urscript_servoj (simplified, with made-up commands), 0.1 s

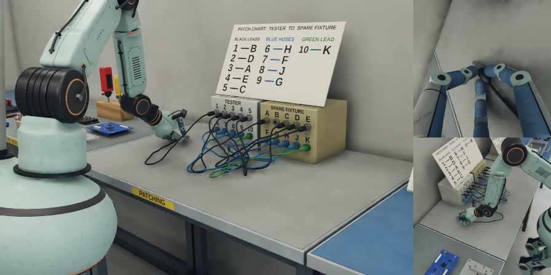R joints -28 39 121 -151 43 -11, 527 218 16, 79 9 -61, -61 -6 -79, 15, tips 0 -16 147, 14 5 146, -14 5 147. Torso joints 272. Base. Camera -468 -923 415, 68 69 -26, 70 -71 -4
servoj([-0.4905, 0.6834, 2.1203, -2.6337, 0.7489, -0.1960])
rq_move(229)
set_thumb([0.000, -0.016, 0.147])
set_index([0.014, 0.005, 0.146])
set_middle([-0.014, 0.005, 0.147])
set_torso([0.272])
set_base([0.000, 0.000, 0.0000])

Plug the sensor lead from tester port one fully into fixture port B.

servoj([-0.4896, 0.6870, 2.1187, -2.6352, 0.7492, -0.1942])
rq_move(255)
set_thumb([0.000, -0.011, 0.147])
set_index([0.001, 0.002, 0.140])
set_middle([0.000, 0.001, 0.139])
set_base([0.000, 0.000, -0.0001])
